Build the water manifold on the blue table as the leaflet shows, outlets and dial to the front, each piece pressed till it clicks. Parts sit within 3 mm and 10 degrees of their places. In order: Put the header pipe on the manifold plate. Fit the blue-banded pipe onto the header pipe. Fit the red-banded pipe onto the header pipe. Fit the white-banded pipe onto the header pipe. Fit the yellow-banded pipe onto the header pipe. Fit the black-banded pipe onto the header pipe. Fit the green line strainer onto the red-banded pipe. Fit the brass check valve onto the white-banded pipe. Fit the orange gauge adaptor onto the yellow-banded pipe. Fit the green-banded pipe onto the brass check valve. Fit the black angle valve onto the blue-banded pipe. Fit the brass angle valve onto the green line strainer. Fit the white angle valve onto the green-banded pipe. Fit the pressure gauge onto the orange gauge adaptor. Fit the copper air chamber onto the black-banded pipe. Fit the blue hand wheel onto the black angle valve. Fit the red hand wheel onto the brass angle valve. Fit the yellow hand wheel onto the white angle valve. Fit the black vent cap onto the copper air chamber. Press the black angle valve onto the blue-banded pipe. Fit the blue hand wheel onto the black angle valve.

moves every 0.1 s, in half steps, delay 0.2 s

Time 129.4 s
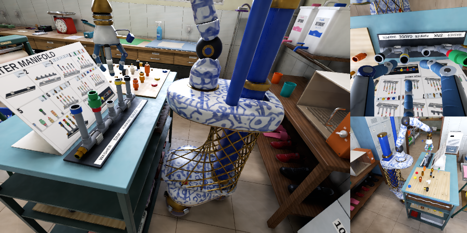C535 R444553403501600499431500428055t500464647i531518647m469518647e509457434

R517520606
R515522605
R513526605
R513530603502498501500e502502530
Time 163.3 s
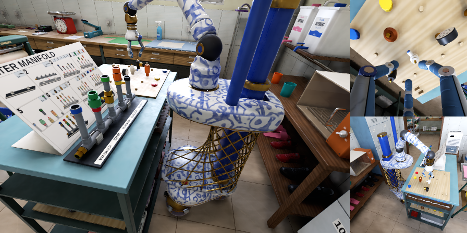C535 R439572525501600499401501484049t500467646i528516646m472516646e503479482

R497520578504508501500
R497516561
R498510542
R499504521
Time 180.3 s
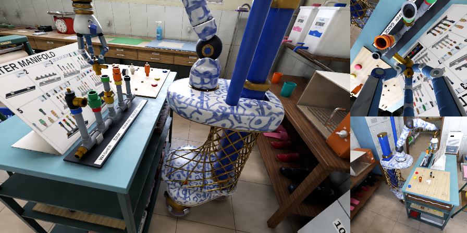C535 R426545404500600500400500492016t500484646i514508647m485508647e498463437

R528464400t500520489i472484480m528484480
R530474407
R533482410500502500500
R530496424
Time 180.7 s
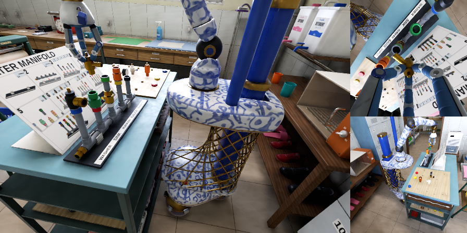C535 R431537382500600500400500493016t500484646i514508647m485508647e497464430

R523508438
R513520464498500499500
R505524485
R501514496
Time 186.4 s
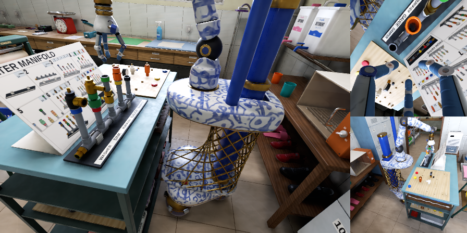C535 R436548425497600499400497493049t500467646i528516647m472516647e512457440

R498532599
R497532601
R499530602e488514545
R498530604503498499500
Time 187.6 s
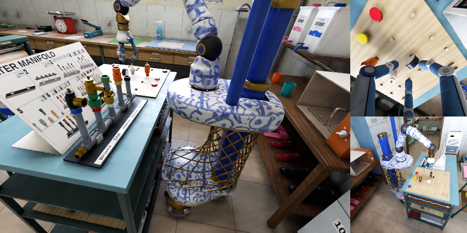C535 R435569492499600499400499491049t500467646i528516647m472516647e504468468

R497526584
R497522571502498501500
R499516555
R500512540
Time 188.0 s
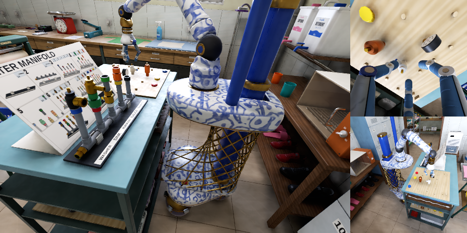C535 R434575512500600500400500491049t500467646i528516647m472516647e500477478

R499506519
R500502506
hold
hold
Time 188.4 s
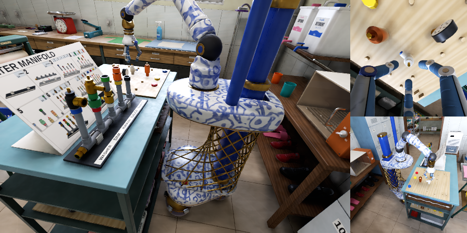C535 R434578520500600500400500490049t500467646i528516647m472516647e499482483

hold
R498518499t500505500i495497500m505497500e501510509
R498536499
R498540499t500505500i495497500m505497500
R498536499t500505500i495497500m505497500
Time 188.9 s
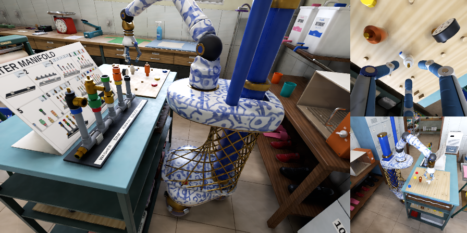C535 R434580520500600500400500490044t500470646i526515647m474515647e499483483

R500528500t500505500i495497500m505497500
R502518501t500505500i495497500m505497500
R500508500t500505500i495497500m505497500
Rt500505500i495497500m505497500
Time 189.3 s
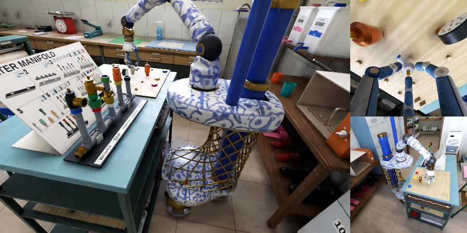C535 R434588520500600500400500490031t500476646i520512647m480512647e497486485

Rt500505500i495497499m505497499
Rt500505500i495497499m505497499
Rt500499500i499499500m503499500
Rt500506497i492495496m507496496
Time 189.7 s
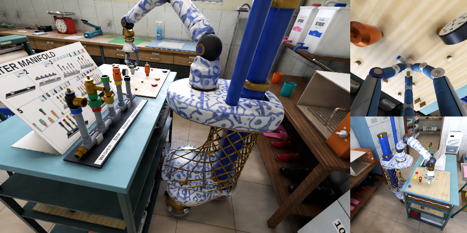C535 R434588520500600500400500490020t500481647i516509647m485509647e497487485

hold
Rt500508497i491495496m507495496
Ri490495495m508495496
Rt500508497i489494495m509494496
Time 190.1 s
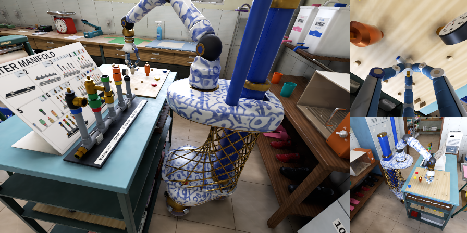C535 R434588520500600500400500490018t500482646i515508647m486508646e497487485

R500494500t500509496i488493494m511493494
R501472496
R503446491t500511496i487492493m513492493
R508430467t500511495i486491492m514492492
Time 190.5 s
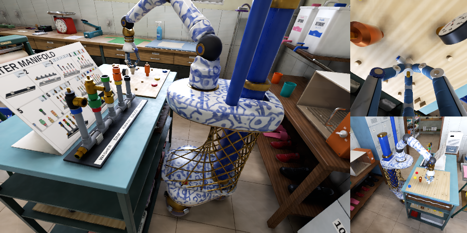C535 R434587520500600500400500490017t500482646i514509647m486508647e497486485

R511426440t500512494i485490491m515491491
R512428419t500513494i483490490m517490490
R514436409t500513494i482489490
R511444406498502499500t500514494i481488489m519489489
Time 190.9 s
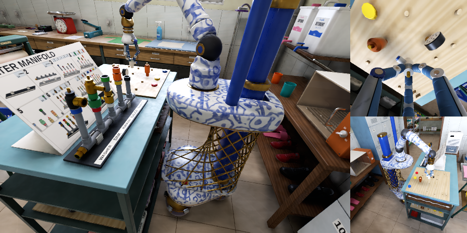C535 R436572511500600501400500490017t500483646i514509647m486508647e501477479

R508450403t500515493i480488488m520489488
R507456398t500515492i479487487m521488487
R506458396t500516492i478487486m522487486
R505460398t500517491i477486485m523487485
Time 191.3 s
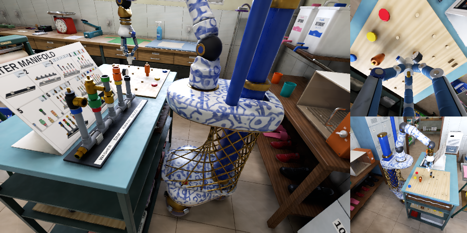C535 R438561490499600501400499491017t500483646i514509647m486508647e507466466

R504462397499502497500i476486484m524486484
R504462397t500518491i475485483m525486483
R504462395t500519490i474485482m525485482
R505462398i473484481m526485481
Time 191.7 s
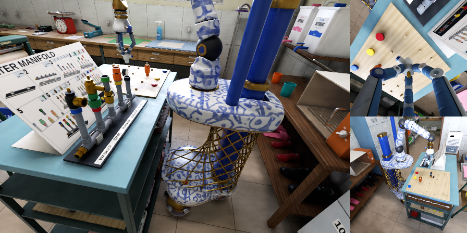C535 R439552468500600501400500492016t500484646i514509647m486508647e512459454

R505464398
R503464399500502500500
R503464399
R504462397
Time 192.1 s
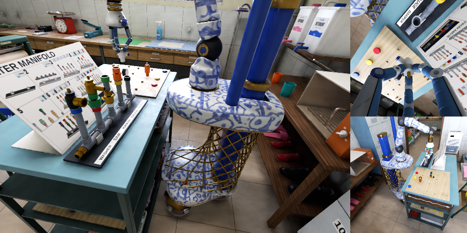C535 R440544445500600501400500492016t500484646i514509647m486508647e517456444

R505464398
R505466400498502499500e496500488
R504466397e488502491
R504468397
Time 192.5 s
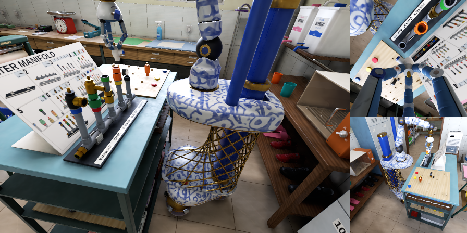C535 R441536423500600501400500493016t500484646i514509647m486508647e518455438

R504470395
R505478400i473484480m527485480
R505486404
R504500419
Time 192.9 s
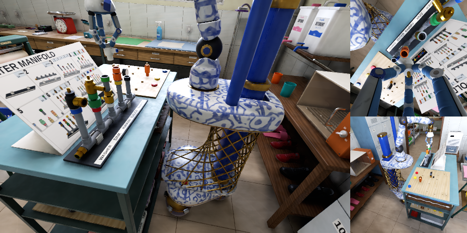C535 R442530400500600501400500494016t500484646i514509647m486508647e515455435

R504512436
R503520463
R502524484
R499516496
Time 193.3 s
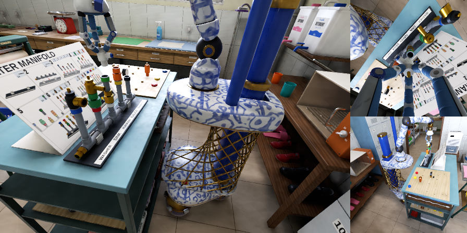C535 R443530384500600501400500494016t500484646i514509647m486508647e508458432

R500504500500502500500
hold
hold
R499500502
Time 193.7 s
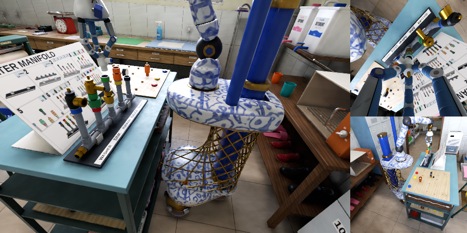C535 R443533383500600500400500495016t500484646i514509647m486508647e507458431

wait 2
R498510499498502506500
R497520501498504512500
R499520502
R500520500
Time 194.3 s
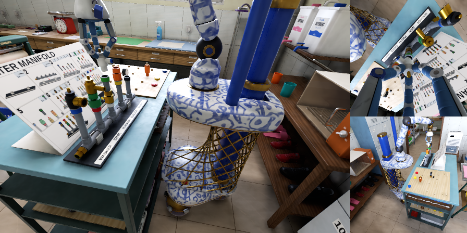C535 R443534383499600500400499495016t500484646i514509647m486508647e507458431

R498522499
R500518500
R502508501
R500504500
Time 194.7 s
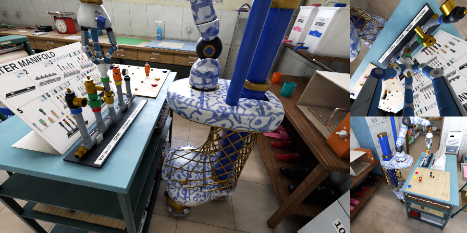C535 R442539383495600500400495496016t500484646i514509647m486508647e508458431

hold
Ri472484480m528485480
R500504500
R500512500
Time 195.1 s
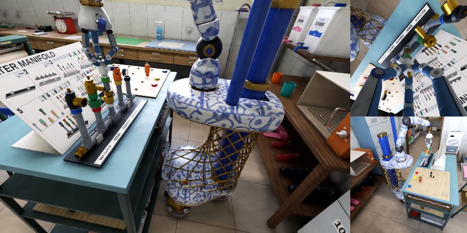C535 R442540383495600499400495496016t500484646i514509647m486508647e508458431

R500520500
R500524500
R502526501t500516492i472484480
R500530500t500518491i473483481m526483481
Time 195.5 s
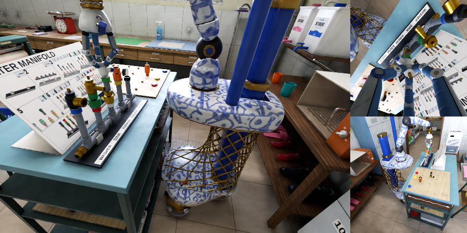C535 R442542383495600499400495496016t500485645i514509647m486509647e507458431

R500534500
R499534502
hold
hold
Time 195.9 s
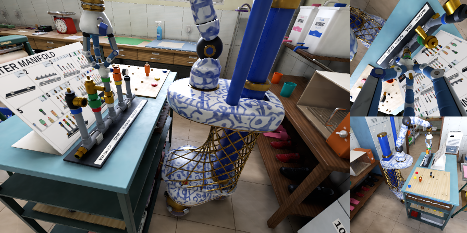C535 R442542383494600499400494496016t500487644i514511647m486511647e507458431

R500534500t500524486i465477470m535477470
R500536500t500526484i463476467m536476467
R499538502i463476466m537476466
hold
R497540501
hold
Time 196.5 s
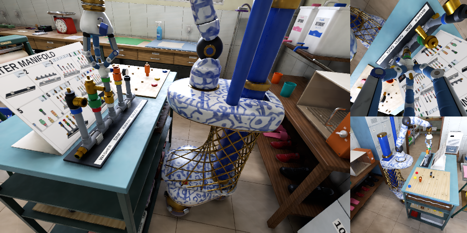C535 R442542383494600499400494496016t500487643i514511647m487511647e507458431

R500538500
hold
R500534500
R500516500
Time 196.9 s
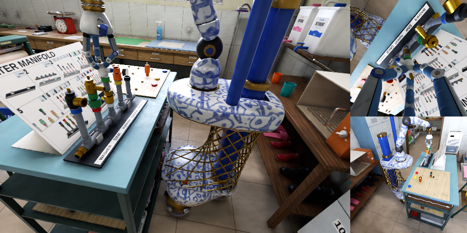C535 R442543383494600499400494496016t500487643i514511647m487512647e507458431

R500498500
R500496500
hold
Rt500527482
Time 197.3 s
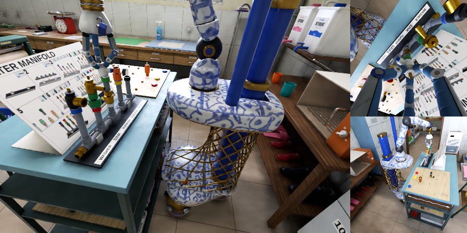C535 R442542383495600499400495496016t500486644i514510647m487511647e508458431

hold
hold
R500498500500488500500
R500498500500476500500
R500498500500470500500
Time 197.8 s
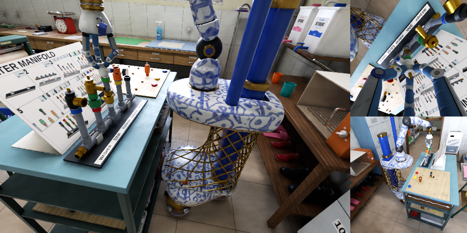C535 R442542383495600499400495495016t500486644i514510647m487510647e507458431

R501498503500472500500e496502511
R502498501500482500500
hold
R500498500i465475467m539479465
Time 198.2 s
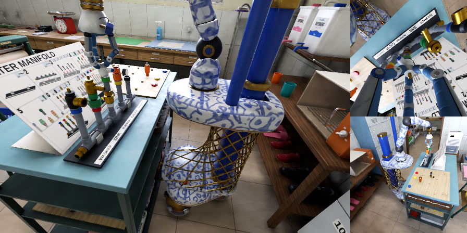C535 R442542383495600499403495476016t500486644i513511647m485509647e507458432

hold
R500498500500502500500
R500498500500512500500
R500498500500522500500
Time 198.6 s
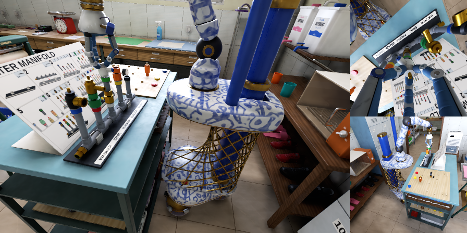C535 R442542383495600499403495475016t500486644i513511647m486509647e507458433

R500498500500528500500
R502500501502530501500
R502500501502530501500
R500500500500530500500i461477466m535477467
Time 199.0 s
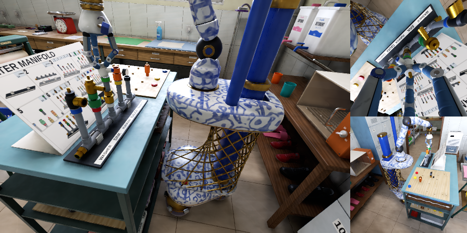C535 R442542383495600499400495492016t500486644i515509647m488511647e507458432

R500500500500530500500
R500500500502530501500i460478465m534474466
R500500500502518501500
hold
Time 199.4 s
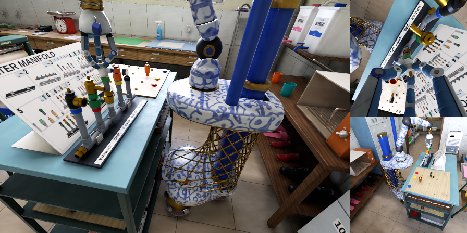C535 R442542383495600500401495514016t500486644i517508648m490512647e507458431

R499500502500502500500
hold
R500500500500502500500
R500500500500512500500
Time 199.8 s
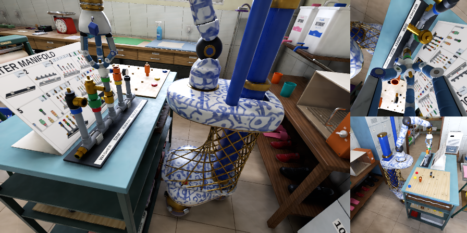C535 R442542383495600501402495519016t500486644i517508647m489512647e507458430

R500500500500524500500
R500500500502530501500
R500500500502532501500
R500500500500532500500
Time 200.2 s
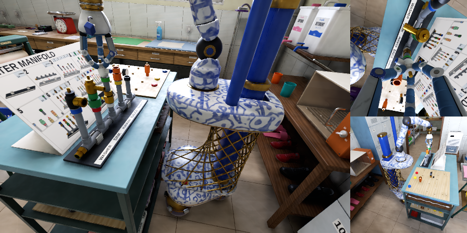C535 R442542383495600501405495530016t500486644i517508647m490512647e507458430

R500500500500530500500
R500500500500530500500
R500500500500530500500
R500500500500518500500
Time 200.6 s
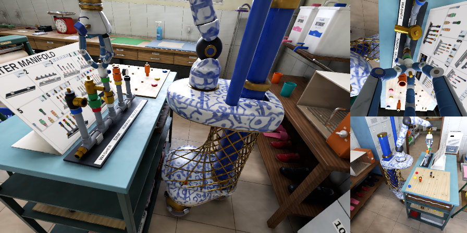C535 R442542383496600503414495551016t500486644i517508648m490512647e507458428

hold
R500500500499502502500
hold
hold
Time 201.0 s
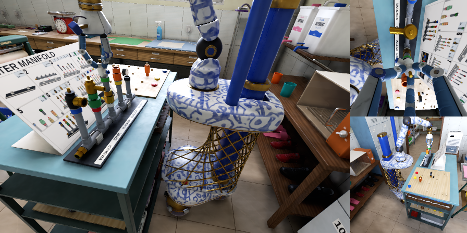C535 R442542383496600503420495560016t500486644i517508647m489512647e507458428

R500500500500514500500
R500500500500526500500
R500500500500518500500
hold
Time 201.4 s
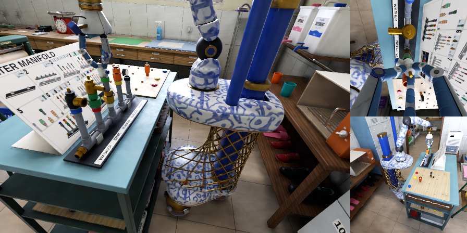C535 R442542383496600503425495566016t500486644i517508648m490512647e508458428

R500500500500502500500
hold
R500500500500498500500
R500500500500488500500
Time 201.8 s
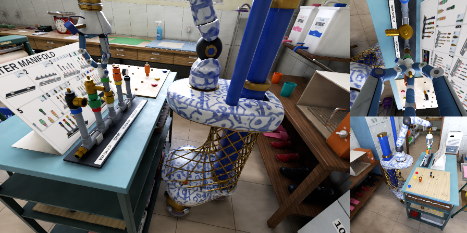C535 R442542383496600503428495570016t500486644i517508647m489512647e507458427

R500500500500478500500
R500500500500472500500
R502500501500470500500t500525485i465479470m534478470
R502500501498468499500t500527482i463476465m537477465
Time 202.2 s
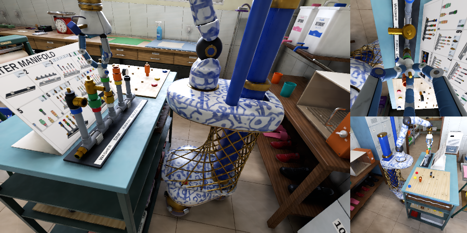C535 R442542383496600503421495561016t500486644i515509647m488511647e507458428

R500500500498468499500
R500500500499470502500
R500500500499472502500i464474466m538479465
R500500500500482500500
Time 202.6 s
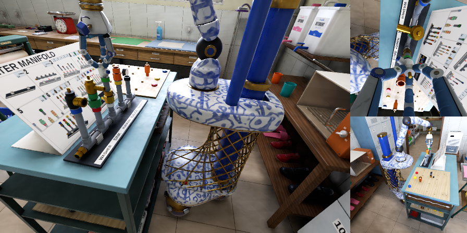C535 R442542383495600502409495541016t500486644i514510647m487509647e508458428

Ri465474466m539480464
R500500500498498499500
R500500500
R500500500500498500500
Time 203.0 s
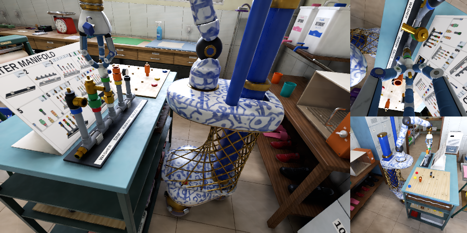C535 R442542383495600502405495532016t500486644i515510647m487510647e508458429

R500500500500496500500
R500500500500486500500i464473465m539480464
R500500500500476500500e492502510
R500500500500472500500
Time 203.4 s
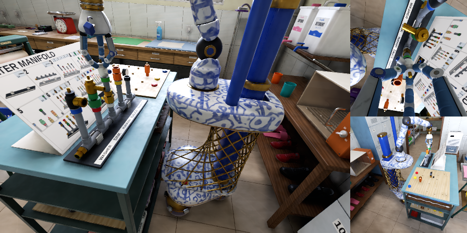C535 R442542383495600501404495529016t500486644i515510647m487510647e508458429

R500500500500470500500
R500500500500468500500
R500500500500468500500t499527482i465472465m540481464
R501500503501468498500
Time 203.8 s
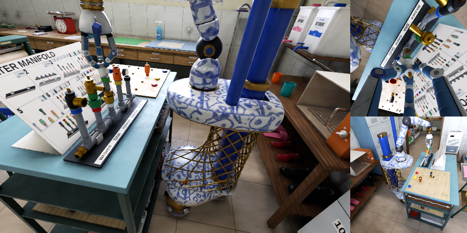C535 R442542383494600500401494509016t500486644i515510647m487510647e507458431

R502500501501472498500
R500500500500482500500
Rt499528482i466471466m540482464
hold
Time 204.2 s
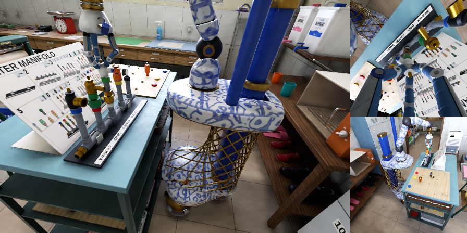C535 R442542383495600499401495487016t500486644i515509647m488510647e507458432

hold
R500500500500486500500
R500500500500474500500
R500500500501470498500t499527482i464472465m538482465
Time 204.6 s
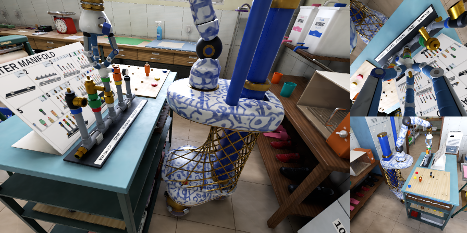C535 R442542383495600499401495485016t500486645i516508648m489511647e507458432

R500500500501468498500t499527482
R499500502500468500500t499528482
R501500503500470500500t499528482
R502500501500470500500t499527482i464471465
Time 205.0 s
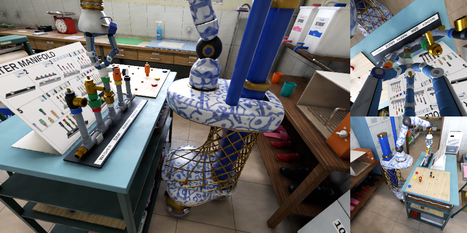C535 R442542383495600498407495463016t500486644i516508648m489511647e506458433

R500500500500470500500t499528482
R500500500500482500500t499528482m539482465
Rt499528482
Rt499528482
